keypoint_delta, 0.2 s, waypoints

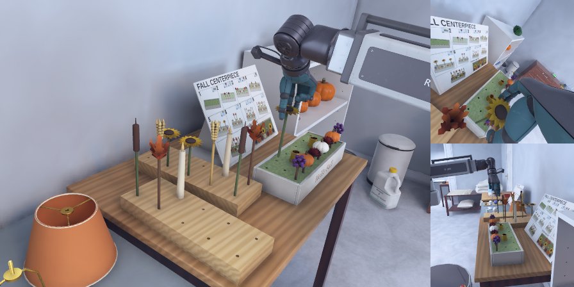R 218 302 886, -1 100 0, 51 0 86, 63, tips 15 6 122, 24 84 123, 6 85 123, -8 30 73, -18 32 66. Base. Camera 579, 4 42 90, 100 -9 0

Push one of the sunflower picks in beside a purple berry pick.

R524509534500500508502499497t500501500i499498500m500500500r500499500l501500501 B500500500
